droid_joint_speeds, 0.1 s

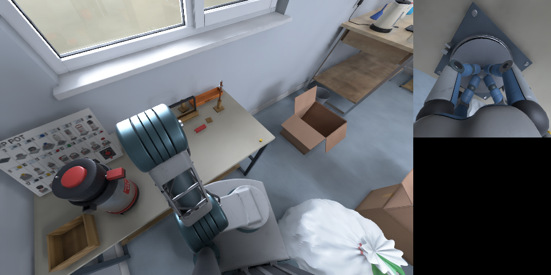R joints -97 71 23 137 0 20 97, 280 283 45, 0 0 -100, 32 -95 0, 17, tips 0 -18 157, 17 0 157, 0 18 158, -18 0 157. Torso joints 586. Base. Camera 9 153 785, 53 -8 -84, -14 -99 0

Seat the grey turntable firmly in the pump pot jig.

[0.00, -0.01, -0.17, 0.02, 0.00, 0.15, 0.01, 0.99, 0.000, 0.000, 0.000, 0.000, 0.000, 0.000, 0.000, 0.000, 0.000, 0.000, 0.000, 0.000, -0.001, 0.000, 0.000, 0.00]
